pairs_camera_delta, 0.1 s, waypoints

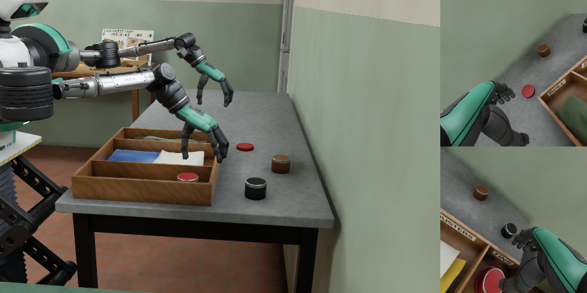R -44 22 1123, -2 95 31, 100 4 -5, 71, tips 15 4 124, 21 90 125, 4 90 126, -12 91 122, -27 91 109. L -24 -153 1517, -3 95 31, -98 -8 18, 76, tips 15 -1 124, 21 -92 126, 4 -92 125, -13 -92 121, -27 -93 108. Base. Camera 1325, 3 -95 -32

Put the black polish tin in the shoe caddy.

R: position x=+47 y=-2 z=-2 rotation rx=+0.4 ry=+0.4 rz=+0.3 grip=+1 thumb thumb_x=+0 thumb_y=-1 thumb_z=+0 index index_x=+0 index_y=+0 index_z=+0 middle middle_x=+0 middle_y=+0 middle_z=+0 ring ring_x=+0 ring_y=+0 ring_z=+0 little little_x=+0 little_y=+1 little_z=+0 | L: position x=+0 y=+0 z=-1 rotation rx=+0.0 ry=+0.8 rz=+0.3 grip=-1 thumb thumb_x=+0 thumb_y=+0 thumb_z=+0 index index_x=+0 index_y=+0 index_z=+0 middle middle_x=+0 middle_y=+0 middle_z=+0 ring ring_x=+0 ring_y=+1 ring_z=+0 little little_x=+0 little_y=+0 little_z=+0 | base forward=+0 left=+0 turn_left=+0.0
